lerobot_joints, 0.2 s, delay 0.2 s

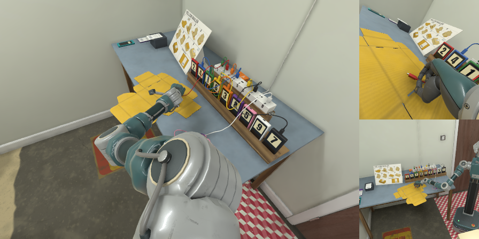R joints 51 22 111 81 -12 -34 -43, 223 -776 819, 12 -36 -93, -6 -93 35, 0, tips 17 40 105, 19 54 107, 6 45 63, -10 43 56, -22 42 51. Torso joints 722. Base. Head -80 49. Camera 66 -82 1441, 11 -65 -76, -98 -18 0
{"j1.pos": 50.6, "j2.pos": 21.6, "j3.pos": 110.7, "j4.pos": 81.4, "j5.pos": -12.0, "j6.pos": -33.9, "j7.pos": -42.7, "grip.pos": 0, "thumb_x.pos": 17.3, "thumb_y.pos": 39.7, "thumb_z.pos": 105.4, "index_x.pos": 18.9, "index_y.pos": 53.6, "index_z.pos": 107.4, "middle_x.pos": 6.3, "middle_y.pos": 45.1, "middle_z.pos": 62.6, "ring_x.pos": -9.8, "ring_y.pos": 42.9, "ring_z.pos": 55.6, "little_x.pos": -22.0, "little_y.pos": 41.6, "little_z.pos": 50.9, "t1.pos": 722.3, "forward.pos": 0.0, "left.pos": 0.0, "turn_left.pos": 0.0, "pan.pos": -79.8, "tilt.pos": 48.8}

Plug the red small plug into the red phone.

{"j1.pos": 55.7, "j2.pos": 21.8, "j3.pos": 116.5, "j4.pos": 67.9, "j5.pos": -16.1, "j6.pos": 4.4, "j7.pos": -40.2, "grip.pos": 0, "thumb_x.pos": 19.4, "thumb_y.pos": 50.2, "thumb_z.pos": 99.9, "index_x.pos": 21.1, "index_y.pos": 44.0, "index_z.pos": 101.8, "middle_x.pos": 6.3, "middle_y.pos": 44.3, "middle_z.pos": 63.3, "ring_x.pos": -9.9, "ring_y.pos": 42.5, "ring_z.pos": 55.8, "little_x.pos": -21.7, "little_y.pos": 41.5, "little_z.pos": 51.2, "t1.pos": 721.5, "forward.pos": -0.1, "left.pos": 0.0, "turn_left.pos": 0.0, "pan.pos": -79.8, "tilt.pos": 48.8}
